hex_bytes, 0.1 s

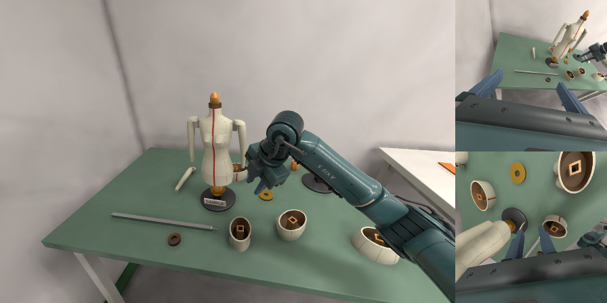R 77 329 399, -19 93 31, 47 36 -81, 30. L -439 192 168, 37 44 82, 92 -8 -37, 110. Base. Head -6 29. Camera 1215, 0 48 87, 100 0 0

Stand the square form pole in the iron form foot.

6D67B68277E17918C1BAD800800800800800800000800800800800800
